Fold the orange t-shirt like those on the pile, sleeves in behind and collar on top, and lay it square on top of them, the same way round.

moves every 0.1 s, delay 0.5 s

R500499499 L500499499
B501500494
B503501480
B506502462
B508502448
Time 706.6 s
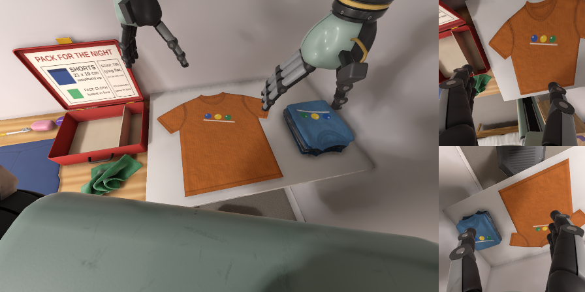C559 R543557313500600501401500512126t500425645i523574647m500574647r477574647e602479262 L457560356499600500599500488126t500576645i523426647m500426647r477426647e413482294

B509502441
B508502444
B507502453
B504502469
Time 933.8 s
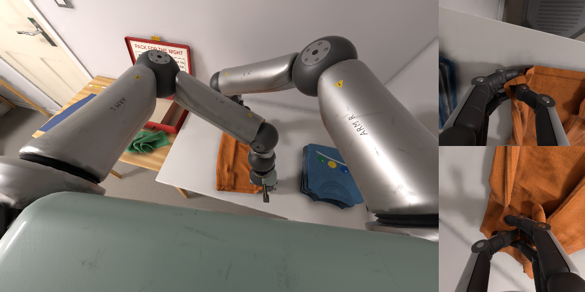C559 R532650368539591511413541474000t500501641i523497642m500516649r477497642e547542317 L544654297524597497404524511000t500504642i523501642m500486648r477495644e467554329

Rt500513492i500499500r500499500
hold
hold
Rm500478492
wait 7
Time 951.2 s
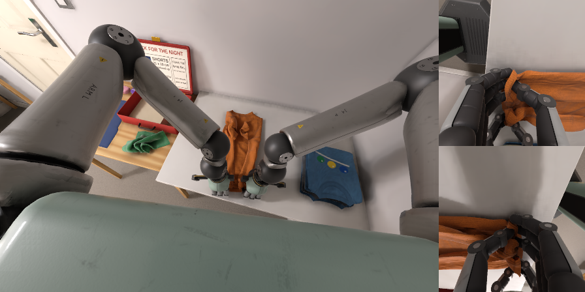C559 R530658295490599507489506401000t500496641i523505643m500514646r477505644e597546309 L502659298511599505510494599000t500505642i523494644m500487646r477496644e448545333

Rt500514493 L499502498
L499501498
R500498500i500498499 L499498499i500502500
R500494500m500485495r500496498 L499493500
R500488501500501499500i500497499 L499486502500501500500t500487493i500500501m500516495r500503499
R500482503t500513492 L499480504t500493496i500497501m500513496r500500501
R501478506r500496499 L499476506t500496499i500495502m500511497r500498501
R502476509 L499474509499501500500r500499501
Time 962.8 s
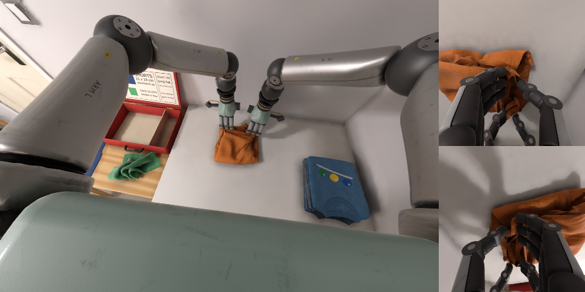C559 R540648363489599501473498404016t500483645i523516647m500516646r477516647e589539311 L511648371509599495527502596019t500519645i523482647m500482647r477483647e452540331

R501494504503499499500t500495500i500505500m500505500r500505500 L500494504503499499500t500504500i500496500m500496500r500496500
R500489503t500499500i500501500m500501500r500501500 L500488502501499500500t500501500i500499500m500499500r500499500
R500486502500499500500t500496500i500504500m500504500r500504500 L499486501t500504500i500496500m500496500r500496500
R500485500t500499500i500501500m500501500r500501500 L499486499500499500500t500501500i500499500m500499500r500499500
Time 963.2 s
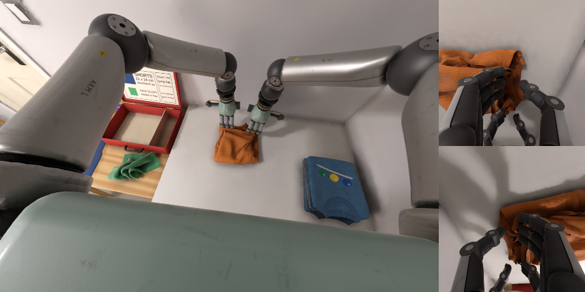C559 R541648368491599508474506404022t500479645i523519647m500519646r477519647e589539311 L512649375512599503525494597024t500522645i523479647m500480647r477480647e450540332

R499485495500499500500t500495500i500505500m500505500r500505500 L498485494500498500500t500504500i500496500m500496500r500496500
R498484490500498500500t500499500i500501500m500501500r500501500 L498484489t500501500i500499500m500499500r500499500
R498484487499498500500t500496500i500504500m500504500r500504500 L497483486499499501500t500504500i500496500m500496500r500496500
R498485487t500494500i500505500m500505500r500505500 L496484486t500505500i500495500m500495500r500495500
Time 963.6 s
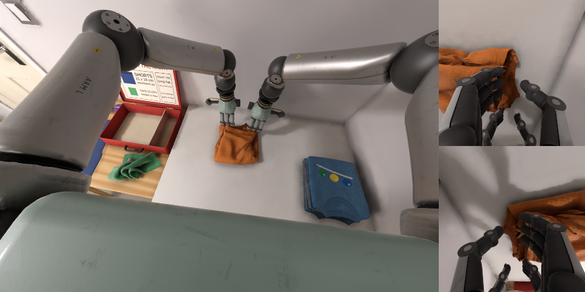C559 R541645370492599511475509403028t500476645i523522647m500522647r477522647e590536311 L512645377512599506524492597030t500524645i523477647m500477647r477477647e449538332

R499490491 L498490491
R500497496499500500500t500496500 L499497496499500500500
R500500500
hold
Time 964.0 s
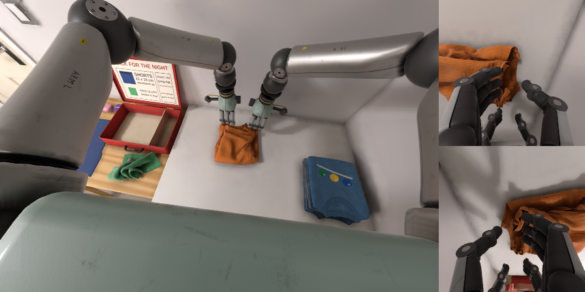C559 R541637366492599510478508403036t500473645i523526647m500526647r477526647e592532309 L511637372511599505522492597036t500528645i523473647m500473647r477473647e446534331

hold
hold
R500498498
hold
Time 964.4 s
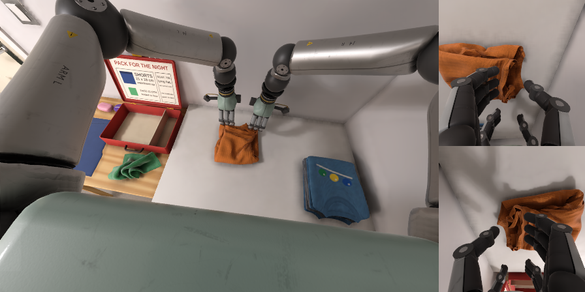C559 R541636365491599509478507403044t500468645i523530647m500530647r477530647e593531308 L511636371511599504521493597044t500531645i523469647m500470647r477470647e445532331

R499499499
R499499499
hold
hold
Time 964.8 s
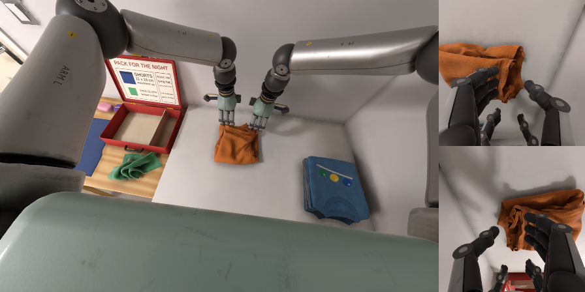C559 R541636365491599509478507403044t500468645i523530647m500530647r477530647e593530308 L511636371511599504522494597044t500532645i523469647m500470647r477469647e445532331

R499497494 L499498494500499500500
R498496488500499500500t500499500i500502500m500501500r500502500 L497496487t500501500m500499500r500499500
R497494481500498500500 L495494479500498500500t500502500i500499500
R496493475499497500500 L495493472500497500500t500501500
R494494468499496499500t500498500i500502500m500502500r500502500 L494493465500497501500t500502500i500498500m500498500r500498500
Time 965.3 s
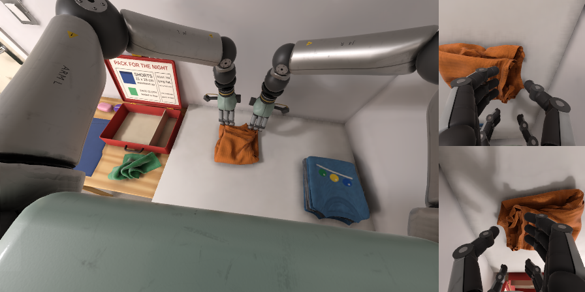C559 R540636365491599509478507403044t500468645i523530647m500530647r477530647e593530308 L511636371511599504521494597044t500532645i523469647m500470647r477469647e445532331

R493495462499496499500i500501500r500501500 L492494459499497501500i500499500m500499500r500499500
R493497460499496499500t500498500i500501500m500502500r500501500e507494494 L491497457499496501500t500502500i500498500m500498500r500498500
R493499461499496499500e504495495 L491500457500496501500i500499500r500499500e490497498
R493503461499496499500e503498497 L491503457500497501500e493498499
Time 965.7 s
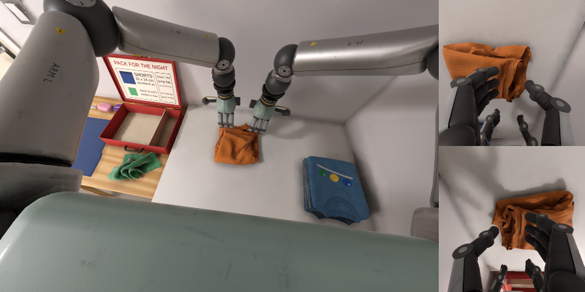C559 R539634357491599508480506402046t500467645i523531647m500531647r477531647e596529306 L510634363511599504518494598046t500533645i523469647m500469647r477469647e440530330

R493505462500497499500 L491505458499497501500e495501500
R494507467500497499500 L492507463499497501500
R495507473 L494507470500497501500
R496506480499498500500 L495506478
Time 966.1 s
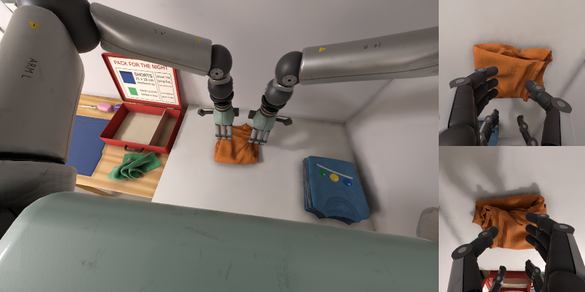C559 R536632339493599507487506401049t500466645i523532647m500533647r477532647e600525304 L506633343509599505512494599049t500534645i523467647m500467647r477467647e434527330

R498504486 L497504485
L498502492
R499500497
hold
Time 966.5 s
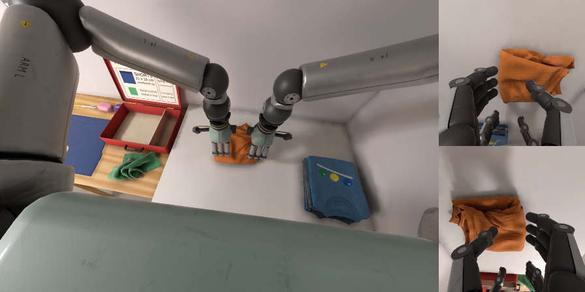C559 R534636326493600506491506401049t500466645i523532647m500533647r477532647e601526304 L503636329508600505508494599049t500534645i523467647m500467647r477467647e432529330

hold
L500499499500499500500
hold
L500499499500500500500
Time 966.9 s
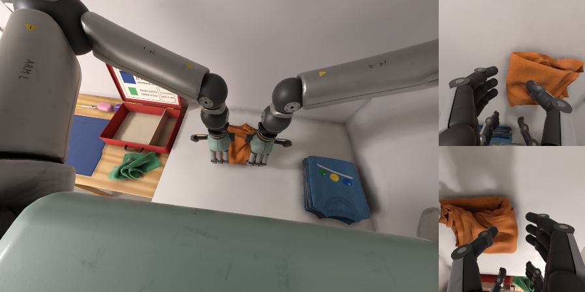C559 R533637323493600506492505400049t500466645i523532647m500533647r477533647e601527304 L502637325508600505508494600049t500534645i523467647m500467647r477467647e432529330

R500500500
hold
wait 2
R500505500502499498500t500501500m500499500 L499505501501500499500t500500499i500501500m500501500r500501500
R501510503503499496500i500499500r500499500 L499511503502499498500t500499500m500502500
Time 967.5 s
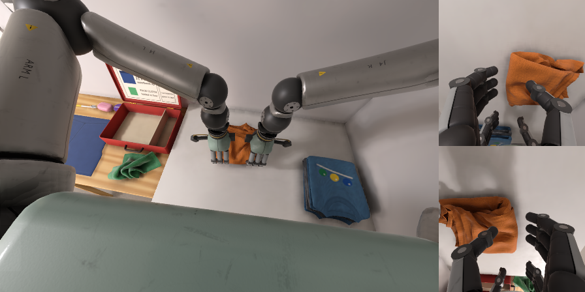C559 R533637323493600506492505400049t500466645i523532647m500533647r477533647e601527304 L502637325508600505507494600049t500534645i523467647m500467647r477467647e432529330

R500512504503499495500t500504499i500498499m500498499r500497499 L499513503503499498500
R500512505503499495500t500501500i500498500m500499500r500498500 L499513504503499498500t500498500i500502500m500502500r500502500
R500512504503499495500t500503500i500498500m500499500r500498500 L499512503503499497500t500497500
R501511503503499495500t500505499i500497500m500497500r500497500 L499511503503499497500t500494499i500504499m500504499r500504499
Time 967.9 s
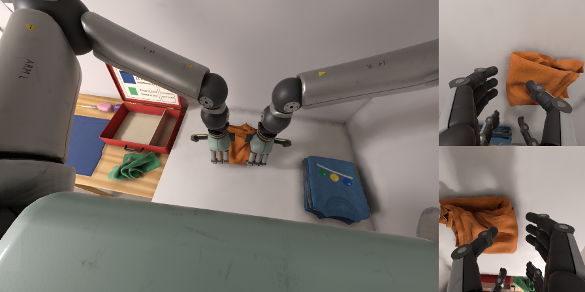C559 R533638323494600507492506400049t500466645i523532647m500533647r477533647e600528305 L502638326508600506507494600049t500534645i523467647m500467647r477467647e432530330

R500506501t500500501i500499500m500499500r500500499 L499507501t500499500i500501500m500501500r500501500
R500501500501500499500t500499500r500501500
Ri500501500 Lm500499500
hold
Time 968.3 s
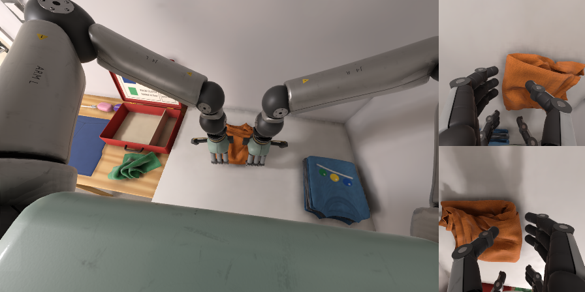C559 R534644326502599511495511401045t500468645i523530647m500531646r477530647e593530308 L502645328512599510505489599045t500532645i523469647m500469647r477469647e431535331

Lt500501500
hold
L501499500
hold
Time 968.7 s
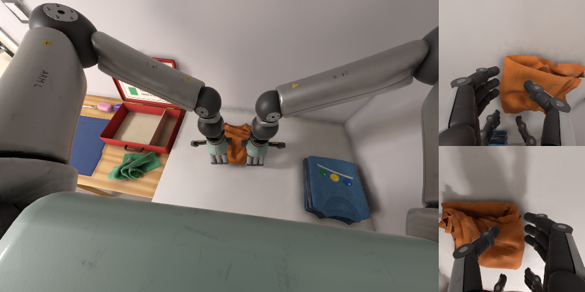C559 R534646326504599512495513401044t500468645i523530647m500530646r477530647e591531309 L501646328513599511505488599043t500531645i523470647m500470647r477470647e430536331

L501499500
hold
hold
hold
R499504499 L500504499
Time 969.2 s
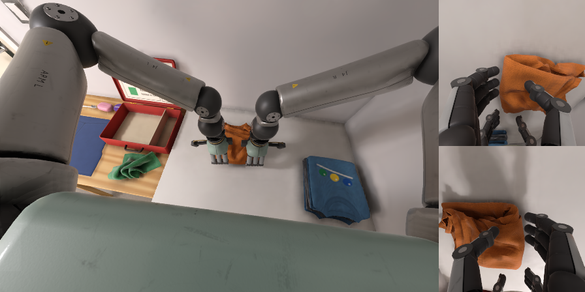C559 R534645326504599512495513401044t500468645i523530647m500530646r477531647e591531309 L502646328513599511505488599044t500532645i523470647m500470647r477470647e430536331

R499509500 L500509498
R499511500 L500511498500499500500e504505501
R499511500e495506503 L500510499
R500511499 L500510499
R499510499 L500510499
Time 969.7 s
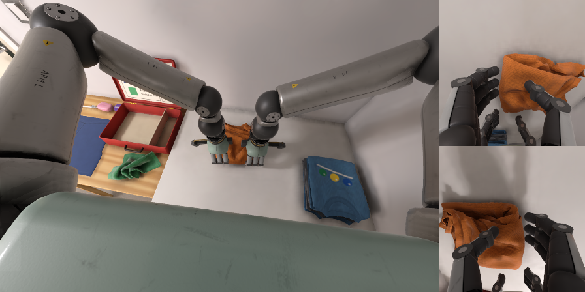C559 R534646326504599513495513401044t500468645i523530647m500530646r477531647e591532310 L502646329513599511505488599044t500532645i523470647m500470647r477470647e430537331

R499510499499500500500 L499511498
R500509500 L499509499
R500506500 L500505499
hold
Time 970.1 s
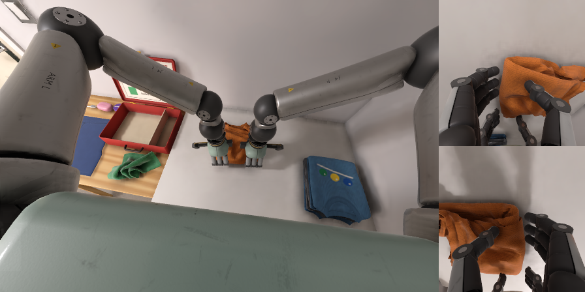C559 R534651327504599512495513401044t500468645i523530647m500530646r477531647e589534311 L502651328513599511504488599044t500532645i523470647m500470647r477470647e432539332

hold
hold
L500500499
R500501499 L500501500
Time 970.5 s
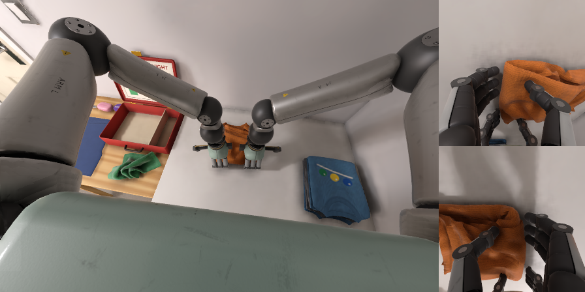C559 R534655327504599511495512401044t500468645i523530647m500530646r477531647e589538312 L502655328513599511504488599044t500532645i523470647m500470647r477470647e433542332

L500502500
R500501499 L500502499
Rt500499501 L500501499
R500501500 L500501499
L500502499
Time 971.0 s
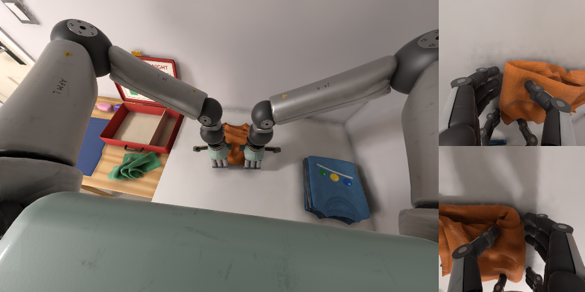C559 R534655327504599512495512401044t500468645i523530647m500530646r477531647e589538312 L502656328513599511504488599044t500532645i523470647m500470647r477470647e433543332

R500501499 L501502500
L501502500
R500501499 L500502499
hold
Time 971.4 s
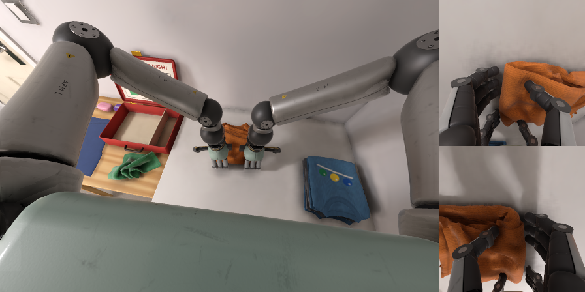C559 R534656327504599512495512401045t500468645i523530647m500530646r477531647e588538312 L502656328513599511504488599044t500532645i523470647m500470647r477470647e433543332

Li500499500
hold
Rt500501500
hold
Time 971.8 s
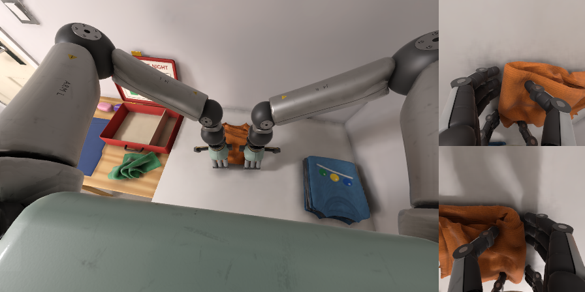C559 R534656327504599512495512401045t500468645i523530647m500530646r477531647e588539312 L502657329513599511504488599044t500532645i523470646m500470647r477470647e433544332

Li500499501
hold
Rt500501500r500499500
R500501500t500506499i500497500m500498500r500497500 L500502499t500496499i500501500m500502499r500502499
Rt500511497i500495499m500495499r500495499 Lt500491498i500504499m500504499r500505499
R500501499t500513497i500493499m500494499r500494499 Lt500486497i500506499m500507499r500507499
R500502498m500495499r500495499 Li500506499r500506499
Rt500505499m500497500 Lt500496499i500503500m500503500r500503500
R500501498t500502500 L499501499t500500501i500502501m500502501
Rt500500501
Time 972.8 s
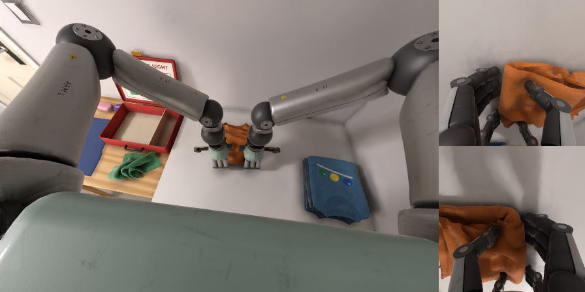C559 R534657328504599512495512401037t500473644i523527646m500528646r477528646e588539312 L502658329512599511504488599038t500528644i523472646m500472646r477472646e434544333

Ri500500501m500500501r500500501 L500502500t500502501i500500501
R500502499t500499501i500501501 L500502500t500502501i500500501
hold
Lm500499500
Lt500502501i500499501
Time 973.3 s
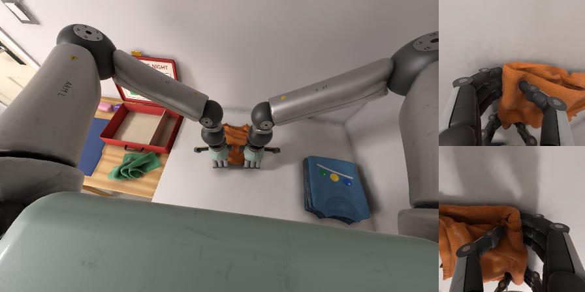C559 R534657327504599512495512401030t500477643i523524646m500524646r477524646e588539312 L502658329513599511504488599028t500522643i523476645m500476646r477476646e433544333

Rt500499501 Lt500503501r500500501
Ri500499500 Lt500502501i500498501r500499501
Rt500503500i500497500m500497500r500497500 Lt500498500i500500501m500502500r500501500
Rt500506499i500496499m500495499r500496499 Lt500494498i500501500m500504499r500503499
Rt500508498i500495499m500495499r500495499 Lt500493498i500502500m500505499
Rt500513496i500493498m500493498r500493498 Lt500489497i500505500m500506499r500505499
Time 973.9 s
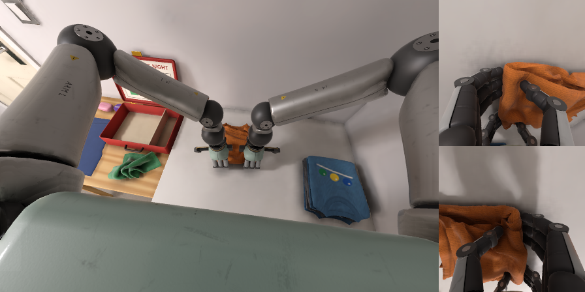C559 R534657328504599512495512401032t500476644i523524647m500525647r477525647e588539312 L503658329512599511504488599030t500524644i523477645m500476647r477476647e434544333

Rt500515495i500493498m500493498r500492498 Lt500487495i500507499m500508498r500507498
Rt500519493i500491497m500490497r500490497 Lt500483493i500510498m500510497r500510497
Rt500517494i500492498m500491498r500491498 Lt500485494i500509498m500510497r500509498
Rt500515494i500492498m500491498r500492498 Lt500488495i500508498m500508498r500508498
Rt500513495i500493499m500491498r500494499 L499501499t500490497i500506499m500508498r500506499
Rt500511496m500490498 Lt500492497
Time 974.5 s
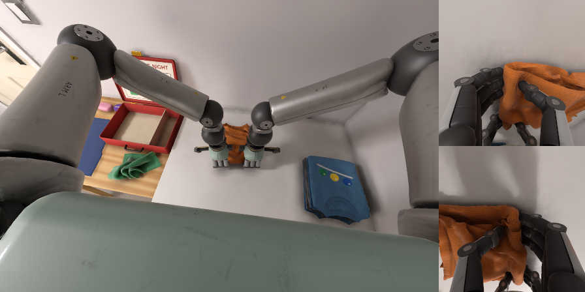C559 R534657328504599512495513401022t500481643i523519645m500520645r477519645e588539312 L503658329512599511504488599019t500517643i523479645m500481646r477479646e434544333

Rt500510496i500496499m500491498 Lt500493498i500503500m500508499r500503500
Rt500508497i500497499r500496499 L500502500t500494498m500507499r500502500
R500502498t500507498i500498500m500493499r500497500 Lt500496499i500501500m500506499r500501500
Rt500505499i500499500m500494499r500498500 Lt500497500r500501501
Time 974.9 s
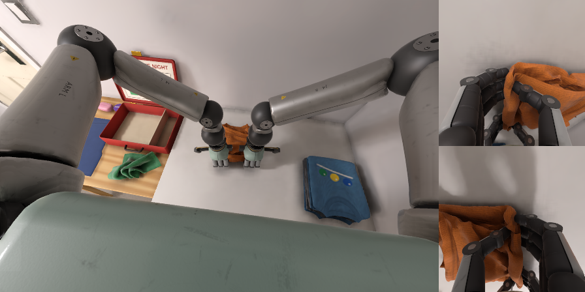C559 R534657328504599512495512401009t500490640i523511644m500517645r477512644e588539312 L503658329513599511504488599004t500508640i523488643m500485645r477488643e434545332

Rt500504499i500499500r500499500 Lt500499501i500500501m500504499r500500501
Rt500509497i500496499m500491498r500495499 Lt500495499i500502500m500507499r500503500
Lt500493498i500503499m500508498r500504499
R500502499t500514494i500493498m500489496r500493497 L499502500t500487494i500507497m500512496r500508497
Rt500516493i500493498m500488496r500492497 Lt500486493i500508497r500508497
Rm500487496 Lt500486493m500513496
R500502498i500493497
Rt500516492r500492497 Lt500486493i500507498
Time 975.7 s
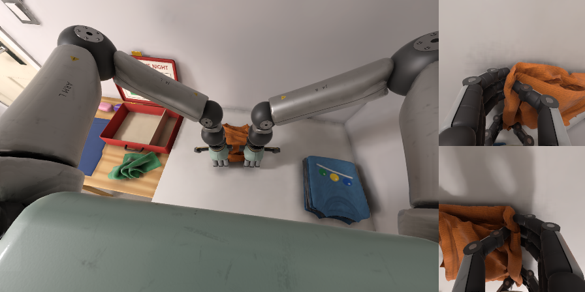C559 R534657328504599512495512401009t500489642i523510645m500516646r477511645e588539312 L503658329513599512504488599005t500508641i523488645m500486646r477488645e434545333

Rm500487495
Lr500506498
Lt500485493
Lm500514495
Lr500507498
L499502499i500507497
Lr500507497
Lt500485492
Li500508497
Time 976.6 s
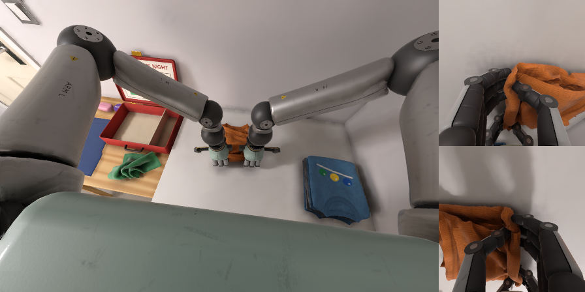C559 R534656328504599512495512401008t500490642i523508644m500516647r477509645e588539312 L503658329513598512504488599004t500508642i523491645m500485647r477492645e433545333

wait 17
R500499499 L499498500
R500495499 L499493500
R501491499499500500500 L499487500499500500500
R501485500498501500500m500487495 L500481501t500487493i500505498m500514495r500505498
R500478501 L500474502499500500500t500493497i500502500m500510497r500502500
R500474502499501500500 L499470502498501500500t500496499i500500501m500508498r500500501
R501472502498501500500 L500469503498501500500
R501470504498501500500m500486495 L500470505498501500500i500502499m500508497r500502499e494480496
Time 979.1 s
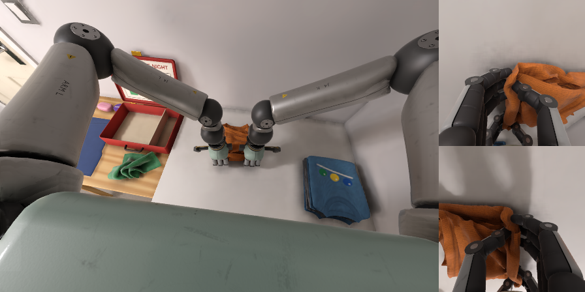C559 R534653327504599511495511401007t500491642i523506644m500515646r477509645e589537311 L502654329513599511504489599004t500507642i523492644m500485647r477492644e432543332

R501473504498501500500 L500474505499501500500t500494498m500508497e495482496
R501478503 L500478504499501501500e498484496
R501483502499501500500 L500484502499501501500
R500487501 L500489502
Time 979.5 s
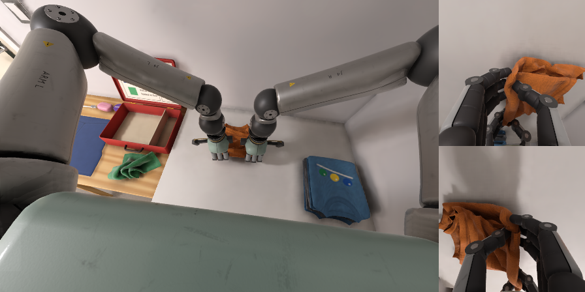C559 R534642329504600508493508401006t500491642i523505643m500515646r477509645e591530309 L503642331513599508505491599005t500509643i523490646m500486647r477490646e429535331

L500495501
L500498500
R500500499
hold
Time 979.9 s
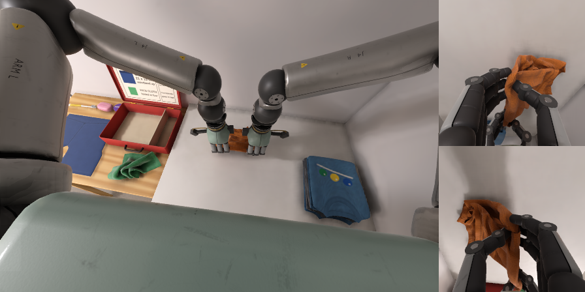C559 R535633330504600506492507401006t500491642i523505643m500515646r477509645e593524307 L503633332513599506507493600004t500508643i523490645m500486647r477490646e428527329

hold
R500499499
hold
hold
hold
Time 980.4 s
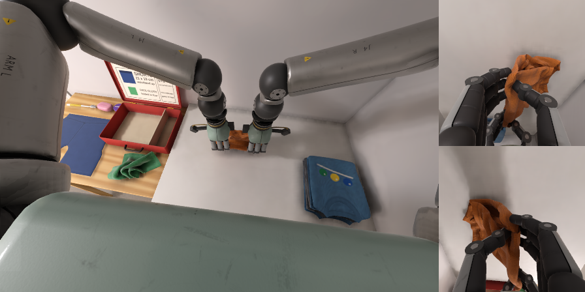C559 R534632330504600506492506401006t500491642i523505643m500515646r477509645e593523306 L503632333513599506507493600004t500508643i523490645m500486647r477490646e428527329

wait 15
Ri500496499
hold
hold
Rt500515492
R500498499 L500498500
R501495501 L500495501
R501490502e500492498 L500490502499501500500
R501485504500501500500 L501486504
R501481505499501500500 L501481505499501499500
R502476506499501500500 L501477506499501499500
R502472506499501500500 L501473507499501500500
R501471504499501500500 L501471506498501500500
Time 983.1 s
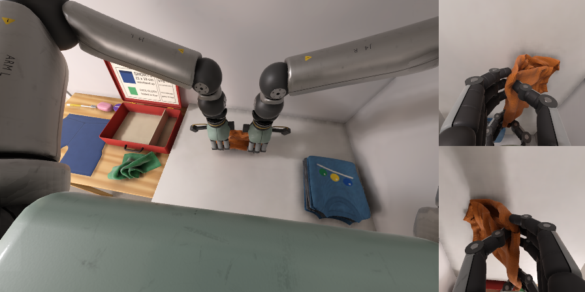C559 R535630331504600506492506401006t500491642i523505644m500515646r477509645e593522306 L503630334513599506507493600004t500508643i523490645m500486647r477490646e427526328

R501471503499501500500 L500471505498501500500
R500470503498501500500 L500471503498501500500
R500471502e496484493 L500471502499501500500
R500470501499501499500e495482492 L500471502499501500500
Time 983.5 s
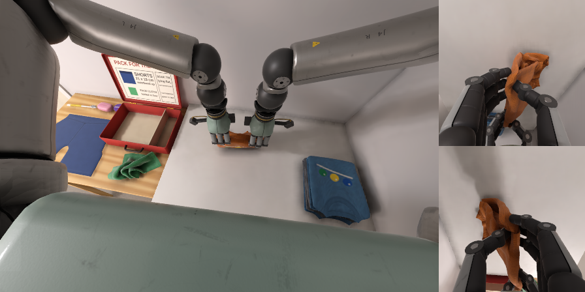C559 R535622334504600505491505401006t500491642i523505644m500515646r477509645e594516303 L503622336514599504508495600004t500508643i523490645m500486647r477490646e425521327

R500472500499501499500e493478490 L500472501498501500500
R500476500498501500500e492479490 L499476501
R500481500e494486493 L500481500499501500500
R500487499 L500487500
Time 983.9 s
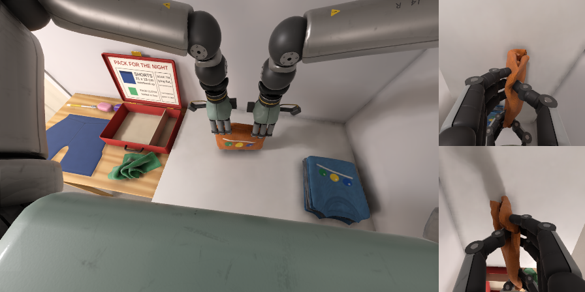C559 R536610335504600502490503401006t500491642i523505644m500515647r477509645e594510300 L504610339514599501510498599004t500508643i523490645m500486647r477490646e424515324

R500491499 L500492500
L500495499
hold
hold
